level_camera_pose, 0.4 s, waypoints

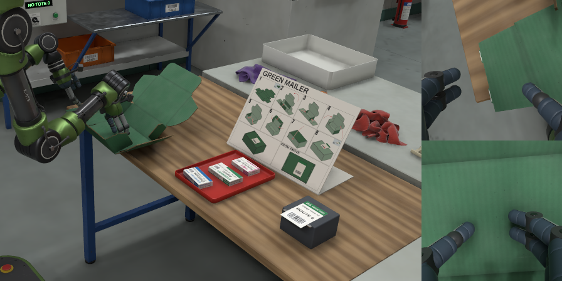R -267 946 1834, 19 97 13, 63 -2 -78, 40, tips 0 -29 146, 12 28 146, -12 28 147. L -451 891 2024, 32 81 49, 27 41 -87, 73, tips 0 46 145, 12 -45 146, -12 -44 146. Base. Camera 1748, 3 46 89, 100 -7 0
R433737708519597513563498422040t500500500i500500500m500500500 L387723756532581549527541413073t500500500i500500500m500500500 B500500500

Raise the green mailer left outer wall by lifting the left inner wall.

R433739708517597514563500422043t500500499m500504502 L375729749543547577501585447073
